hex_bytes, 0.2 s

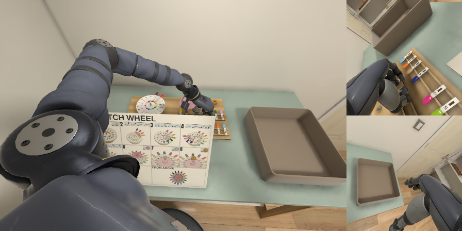R 422 228 114, 0 100 0, 68 0 74, 96, tips 15 -12 123, 21 106 124, 4 106 125, -13 107 122, -28 104 102. L 145 596 458, 1 100 0, -98 1 17, 3, tips 17 -34 106, 18 -61 108, 6 -43 74, -10 -40 66, -22 -39 59. Base. Head 43 51. Camera 645, 0 78 62, 100 0 0

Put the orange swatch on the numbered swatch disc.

8008008008008008000008008008008008008008008008008008008008008008008CC5E28478157F96DCF6E800800800800800800800800800800800800800800800800800800800800
